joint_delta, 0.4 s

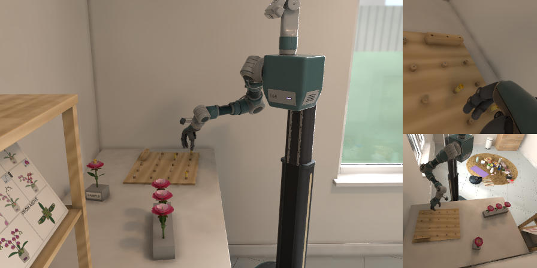R joints -49 26 38 124 7 -87 89, 148 -514 121, 1 1 -100, -17 -98 -1, 44, tips 15 18 124, 24 77 126, 6 76 125, -10 40 66, -22 39 60. Torso joints 849. Base. Camera 1376 856 727, -67 -69 -28, -72 69 0

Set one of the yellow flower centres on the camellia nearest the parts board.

R486455607394534570460501t500500500r500500500l500501500 B500500500
